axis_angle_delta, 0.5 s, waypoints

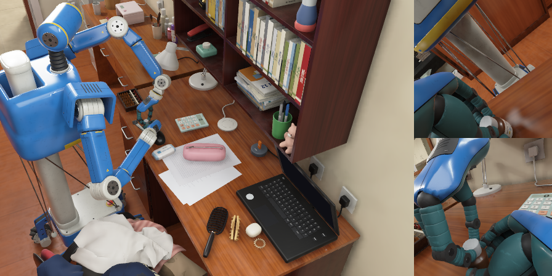R 381 -83 26, -4 85 -53, 100 6 3, 27, tips 15 26 124, 21 68 125, 4 68 125. L 380 -75 57, 0 0 -100, 100 -1 0, 15, tips 15 -31 124, 20 -60 125, 4 -61 125. Camera -347 -1575 1399, 44 60 -66, 81 -59 1

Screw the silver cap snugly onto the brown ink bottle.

right position: 0.0 0.1 0.0; gripper: 1.3; thumb: 0.2 2.1 -0.6; index: 0.0 -1.3 -0.4; middle: 0.0 -0.7 -0.2
left position: 0.2 -0.2 -0.2; rotation: 0.00 -0.01 -1.00 52.6; gripper: 0.0; thumb: 0.1 -2.2 -0.8; index: -0.1 1.4 -0.5; middle: 0.1 0.8 -0.4
